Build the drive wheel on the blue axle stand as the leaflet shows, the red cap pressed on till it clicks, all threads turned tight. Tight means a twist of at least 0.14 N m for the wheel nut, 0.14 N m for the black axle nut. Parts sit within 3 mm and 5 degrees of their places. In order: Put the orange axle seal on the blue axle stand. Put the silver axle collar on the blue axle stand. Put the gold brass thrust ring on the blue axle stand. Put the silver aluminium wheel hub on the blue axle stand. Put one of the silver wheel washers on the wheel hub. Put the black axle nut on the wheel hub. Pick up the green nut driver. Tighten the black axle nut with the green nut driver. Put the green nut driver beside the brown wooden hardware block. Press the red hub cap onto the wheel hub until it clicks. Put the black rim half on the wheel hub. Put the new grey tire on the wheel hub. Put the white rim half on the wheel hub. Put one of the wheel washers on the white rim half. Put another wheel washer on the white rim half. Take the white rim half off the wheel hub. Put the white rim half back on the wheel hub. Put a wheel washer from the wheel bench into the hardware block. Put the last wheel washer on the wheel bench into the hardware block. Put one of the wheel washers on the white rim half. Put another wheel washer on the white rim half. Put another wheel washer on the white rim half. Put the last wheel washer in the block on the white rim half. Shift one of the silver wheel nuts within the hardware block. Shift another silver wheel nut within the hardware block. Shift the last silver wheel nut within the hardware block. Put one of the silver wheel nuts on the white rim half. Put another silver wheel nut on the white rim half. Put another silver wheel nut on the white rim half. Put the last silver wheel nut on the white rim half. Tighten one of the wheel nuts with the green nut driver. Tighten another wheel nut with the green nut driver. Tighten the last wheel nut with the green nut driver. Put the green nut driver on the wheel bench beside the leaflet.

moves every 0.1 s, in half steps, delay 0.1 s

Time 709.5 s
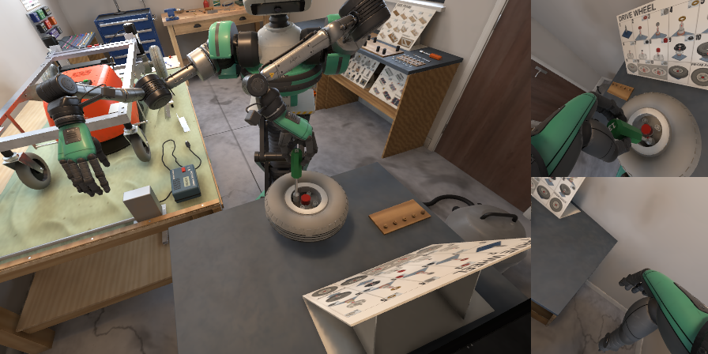C543 R387599367501600500539500408095t515492624i521602626m504602625r488603622l473600604e393586461 L513605380500600500404500529023t516473624i524435625m506435625r490460558l479460553e557533428

L500498500500572500500t501480494r499499499l500499499
L500498500500534500500
hold
Lr500498499l500499499
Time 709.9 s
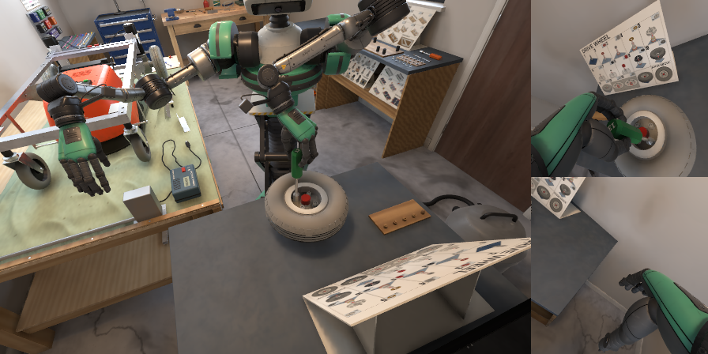C543 R388599367500600500539500408095t515492624i521602626m504602625r488603622l473600604e393586461 L514606380500600500424500565023t516473624i524435625m506435625r490459557l478459551e568531430

hold
hold
hold
L502496502
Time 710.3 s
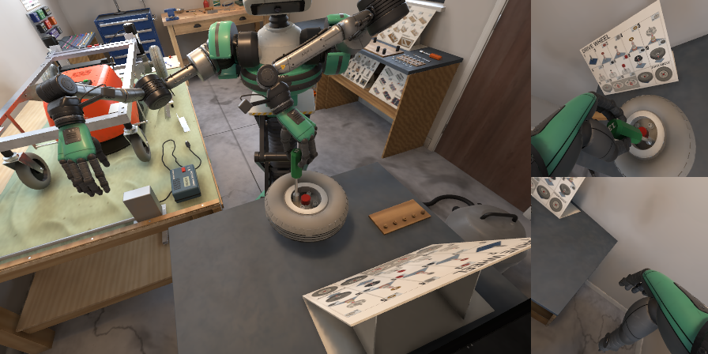C543 R387599366500600500539500408095t515492624i521602626m504602625r488603622l473600604e393586461 L513605380500600500424500565023t515473624i524435625m506435625r490457556l478458551e568531430

hold
hold
hold
L502498500498540500500
L502498500498580500500
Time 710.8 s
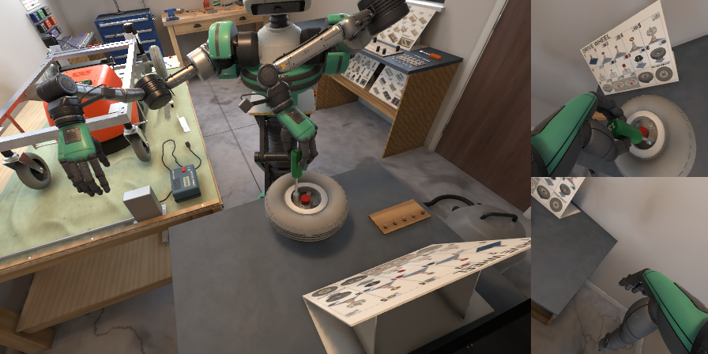C543 R387599367500600500539500408095t515492624i521602626m504602625r488603622l473600604e393586461 L513605380500600500424500565023t515473624i524435625m506435625r490457556l478458551e568531430

L502496502500600500500t499480494e590498527
L502496502500602500500
L502496500498602500500e592520529
L500496500498596500500
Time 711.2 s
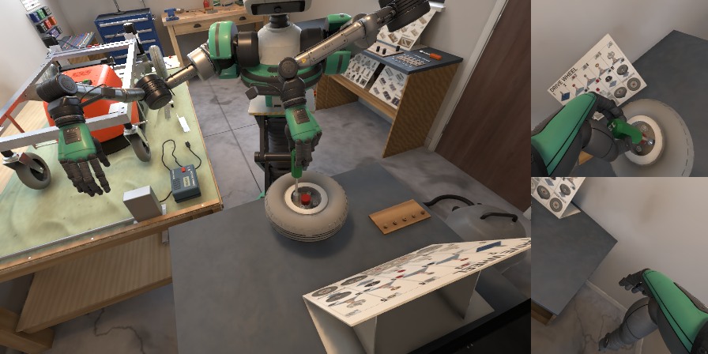C543 R387599367500600500539500408095t515492624i521602626m504602625r488603622l473600604e393586461 L514605380500600501476499597022t518472624i524435625m506435625r490457556l478458551e584531433

L500496500498562500500t495481494
Lt492481494
hold
hold
